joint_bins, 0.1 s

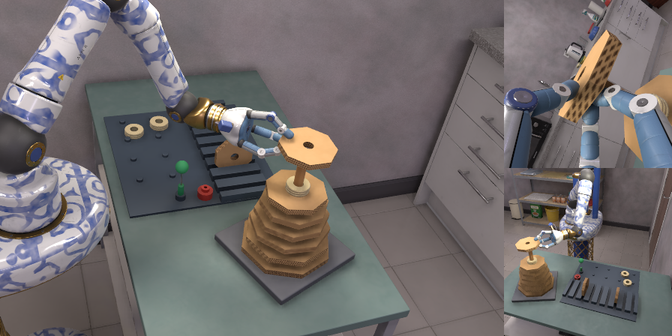R joints -38 42 -23 121 -109 69 -13, 601 -57 321, 70 -71 0, -1 -1 -100, 9, tips 0 -18 146, 5 7 143, -7 7 143. Torso joints 579. Base. Camera 43 -947 1091, 37 68 -63, 91 -39 11

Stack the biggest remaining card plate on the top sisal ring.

128 131 129 128 128 129 130 0 128 127 129 129 129 129 127 129 129 128 128 128 128
